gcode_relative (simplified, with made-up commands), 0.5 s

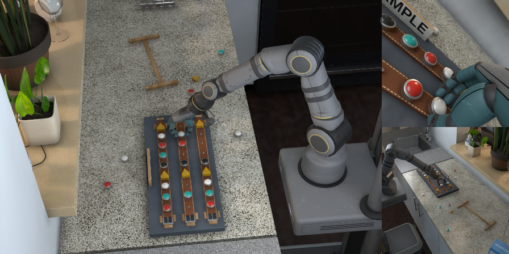R 483 -168 39, 0 -1 -100, 99 -16 0, 24, tips 12 22 104, 20 57 105, 5 58 105. Base. Camera 512 1194 1481, -3 -69 -72, -100 7 -3

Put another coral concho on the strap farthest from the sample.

G91 G1 X-2.5 Y-11.1 Z15.9 A0.0 B0.0 C1.5 S37.7
M100 (thumb) 0.9 -6.5 -0.1
M100 (index) 0.1 5.7 0.1
M100 (middle) 0.0 5.8 0.0
